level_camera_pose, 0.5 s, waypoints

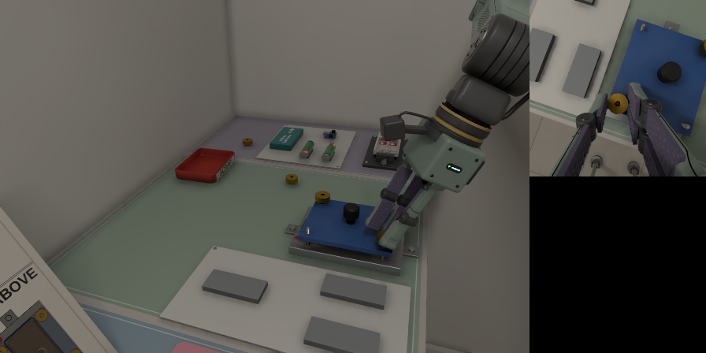R 158 317 451, -41 91 1, 3 0 100, 24. Camera 1204, -1 46 89, 100 3 0
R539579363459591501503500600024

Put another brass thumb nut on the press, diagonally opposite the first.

R539579363459591501502500600039
